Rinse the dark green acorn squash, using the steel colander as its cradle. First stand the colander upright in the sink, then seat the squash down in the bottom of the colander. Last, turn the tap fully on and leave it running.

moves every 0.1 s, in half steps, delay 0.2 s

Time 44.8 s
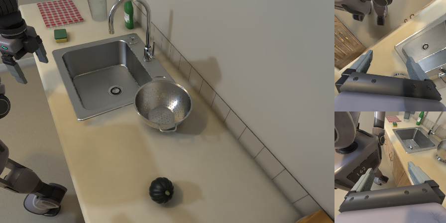C551 R399629293482548586593479532094e379659213 L407623383501600500526500596094e355603421

hold
L502500500
L506502500498494498500
L514506499496486496500
L524510498494478494500e506504506
L536514495491468493500e513506507
L548520495487460491500e515506509
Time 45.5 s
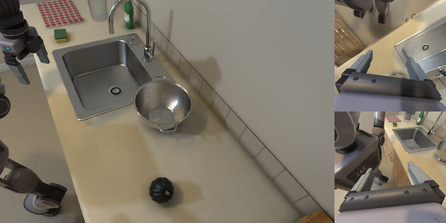C551 R399629293482548586593479531094e379659213 L409624383503600497518502598094e355603421

L556522496483452491500e515508511
L562524496481444489500e515510513
L570526495477438490500e517512515
L576528497473432490500e517514517
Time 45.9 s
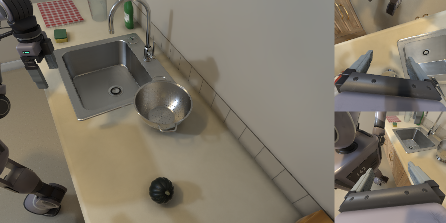C551 R399629293482548586593479531094e379659213 L422629382514598488479515597094e359605423

L580530498471430490500e519514517
L582530500467426492500e519516517
L582530502463426493500e519518519
L583530504460424495500e517520519
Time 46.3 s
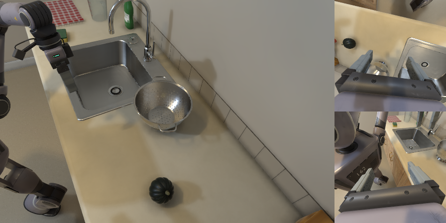C551 R399629293482548586593479531094e379659213 L439635381528593478436536568094e363608426

L581530504458426497500e517518519
L579530506456428497500e519518517
L575528509454432499500e517520517
L567526509454436499500e515520517
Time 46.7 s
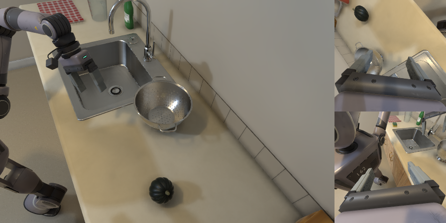C551 R399629293482548586593479531094e379659213 L454641383543585470416550521094e367611430

L561524508456442501500e515520515
L555522508458448501500e513518513
L549520509460454501500e511516511
L541518509462460501500e509514511
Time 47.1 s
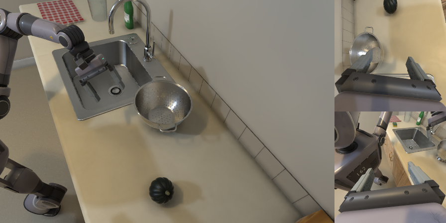C551 R399629293482548586593479531094e379659213 L468647385558574465419546464094e370615433

L532514506468468502500e507514510
L525512506474474502500e507510508
L518508505480482501500e504508506
L512506503486488501500e502506504
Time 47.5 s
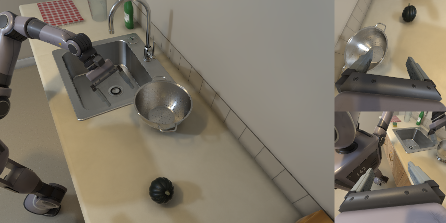C551 R399629293482548586593479531094e379659213 L474649386564567463428535440094e372618434

L506504502492494501500
hold
hold
L515512491502500500460
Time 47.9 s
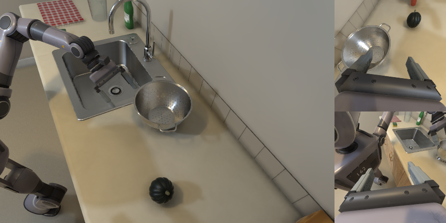C551 R399629293482548586593479531094e379659213 L476650387566565462432530433094e373619435

L531526482500500500460
L540536475500500500460
L540534475
L540534475
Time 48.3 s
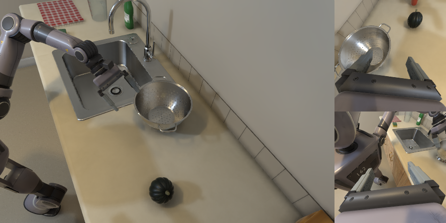C551 R399629293482548586593479531094e379659213 L482656383566565462432531434091e378619433

L540534477500498500474
L542534477
L540534475
L536532477
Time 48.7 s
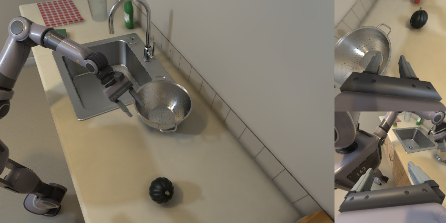C551 R399629293482548586593479531094e379659213 L491663378566565463432531433050e387618427

L529524482
L517514491
L506504498500500498500
hold
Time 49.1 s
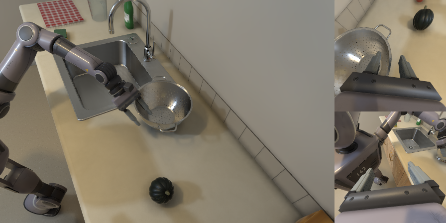C551 R399629293482548586593479531094e379659213 L496668375566565463432531433050e394620423

hold
L500502500500500500460
L500502500500500500460
L500500500500500500460
hold
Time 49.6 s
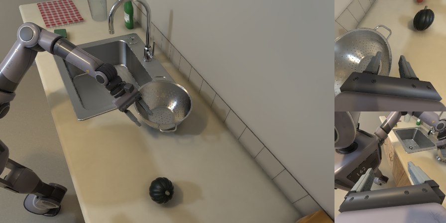C551 R399629293482548586593479531094e379659213 L496668374566565463432531433050e394620423

L500500500500500500480
hold
hold
hold
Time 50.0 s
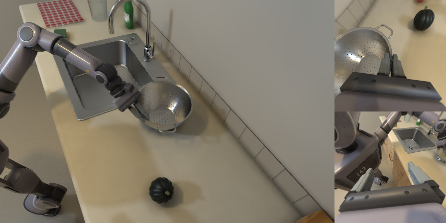C551 R399629293482548586593479531094e379659213 L496667375567565463432531433011e394620423

hold
hold
L500498500
L498480502504502498500
L498458504508502493500
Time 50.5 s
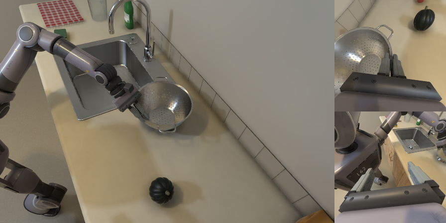C551 R399629293482548586593479532094e379659213 L496667375567564463433532433011e393619423

L493446509507500491500
L489454515506500494500
L493470513506500494500
hold
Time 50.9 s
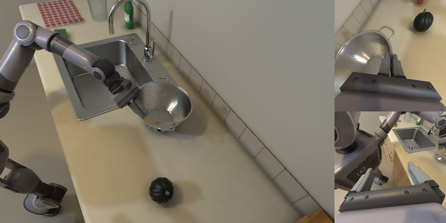C551 R399629293481548586593479532094e379659213 L495659377569564466434537435010e390617423

L500496500
hold
hold
hold
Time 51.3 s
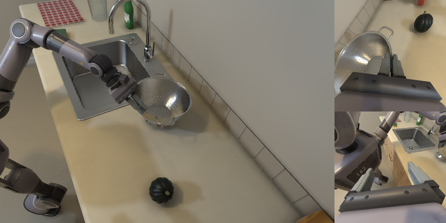C551 R399629293482548586593479532094e379659213 L494658377570563466434538435010e389616424

L500496500
L500494500
L500494500504500496500
hold
L500498500
hold
L495498510502494498500
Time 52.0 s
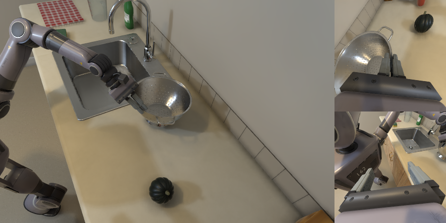C551 R399629293482548586593479532094e379659213 L494657377570563467434539436010e389616423

L484498531502484498500e476488506
L474498554504476498500e461484511
L465500571506468498500e451480510
L462500579506464498500e446476506
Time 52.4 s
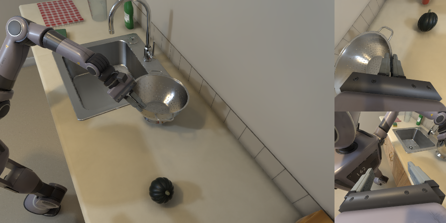C551 R399629293481548586593479532094e379659213 L491657383573563474441540429010e384614424

L460498583506462498500e446480504
L458498585504462498500e450486506
L458498583506460498500e455492509
L458498583506460498500e459500515
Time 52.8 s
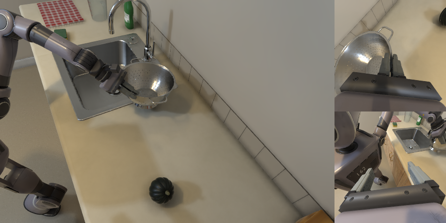C551 R399629293481548586593479531094e379659213 L483657400578563497462542417010e373610426

L458500583506462498500e463508521
L456500583506462500500e468516526
L456498583506462500500e472522530
L454506584506460500500e478532536
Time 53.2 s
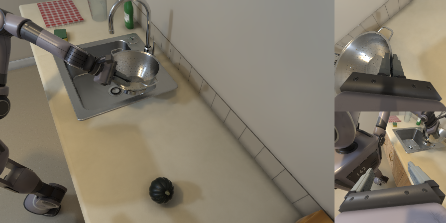C551 R399629293481548586593479532094e379659213 L474657417576562520487544411010e365612430

L454518586506460500500e483542541
L458538585506464500500e486536531
L464562579506470500500
L469582568504476500500
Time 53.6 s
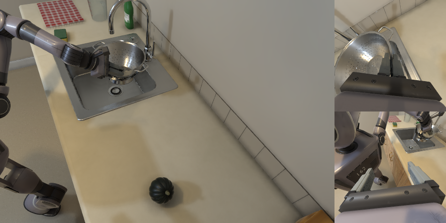C551 R399629293482548586593479531094e379659213 L464663437567560543515547413010e361619438

L476594556504482502500
L481602545504486502500
L485602539502490502500
L488600531502492502500e527534518
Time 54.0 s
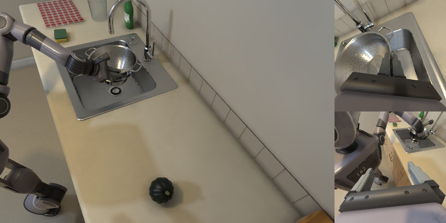C551 R399629293482548586593479531094e379659213 L459683449561560552525547416010e361625442

L491594521502494502500
L495582510
L496564506
L498538502
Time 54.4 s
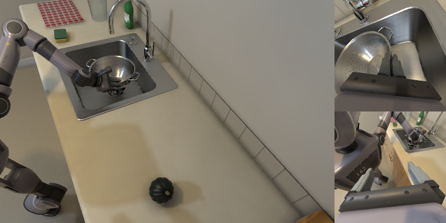C551 R399629293482548586593479531094e379659213 L458701452559560553528547416010e366633446

hold
L498500500
hold
L500498500504500502500
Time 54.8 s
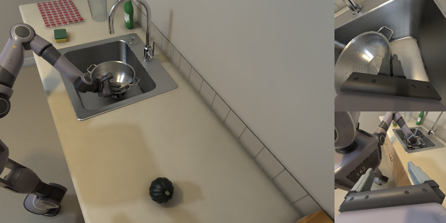C551 R399629293482548586593479531094e379659213 L458706453559560554528547416010e368637447

hold
hold
L498500500
L498504500
